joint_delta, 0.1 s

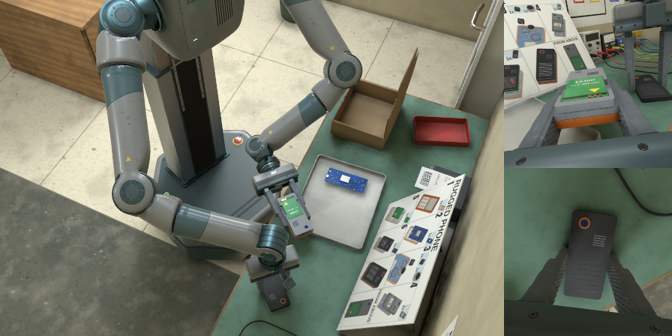R joints 59 36 -70 73 -114 83 -123, 683 -303 15, 0 0 -100, -40 -92 0, 57. L joints 53 5 -116 91 -41 -83 113, 605 -138 70, 94 -33 -6, -34 -94 0, 58. Torso joints 793. Camera 1106 -685 1428, -44 35 -83, 67 74 -4

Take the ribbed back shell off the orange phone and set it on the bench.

R498498499496498495499490 L500500500499501501500490
